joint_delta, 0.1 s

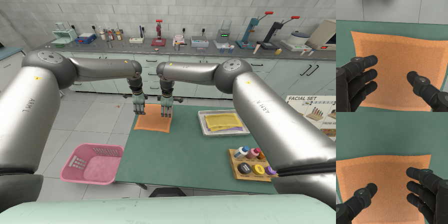R joints 95 -1 -116 58 -70 19 -22, 621 -3 108, -2 0 -100, -99 13 2, 45, tips 0 -32 145, 23 30 147, 0 31 146, -23 30 146. L joints 101 15 -127 67 -62 23 -43, 644 167 109, -1 0 -100, 99 -13 -1, 45, tips 0 32 145, 23 -30 147, 0 -31 146, -23 -30 146. Torso joints 784. Base. Camera 135 4 686, 64 -2 -77, -2 -100 0

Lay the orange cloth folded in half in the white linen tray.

R500505501505502498500501t500501500i500499500m500500500r500500500 L500497500500498499502500t500500500i500500500m500500500r500500500 B500512501
